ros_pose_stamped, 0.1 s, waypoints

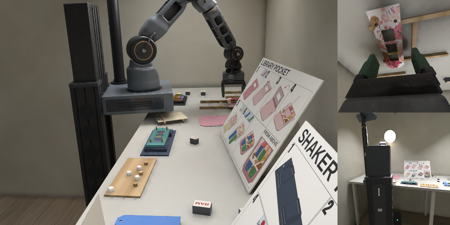R 471 92 55, 0 1 -100, -99 16 0, 80. Base. Camera 120 -1320 401, 3 96 -28, 100 -5 -5
pose: {position: {x: 0.4709, y: 0.0924, z: 0.0554}, orientation: {x: -0.647, y: 0.762, z: 0.001, w: 0.003}}
gripper: {position: 0.0797}
base: {forward: 0.0000, left: 0.0000, turn_left: 0.000}

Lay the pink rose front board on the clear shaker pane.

pose: {position: {x: 0.4736, y: 0.0838, z: 0.0366}, orientation: {x: -0.644, y: 0.765, z: -0.003, w: 0.001}}
base: {forward: 0.0002, left: 0.0000, turn_left: 0.000}
